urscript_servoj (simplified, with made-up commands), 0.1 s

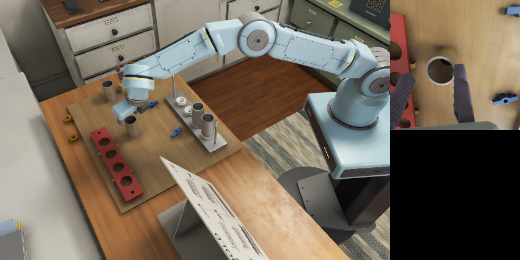R joints 4 64 17 49 -55 68 -133, 799 -24 967, 24 -25 -94, -73 -68 0, 53. Torso joints 582. Camera 640 693 1703, -4 -64 -76, -100 7 -2
servoj([0.0746, 1.1250, 0.2969, 0.8635, -0.9618, 1.1885, -2.3169])
rq_move(69)
set_torso([0.582])

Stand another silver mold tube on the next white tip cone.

servoj([0.0754, 1.1299, 0.2927, 0.8852, -0.9635, 1.1587, -2.2909])
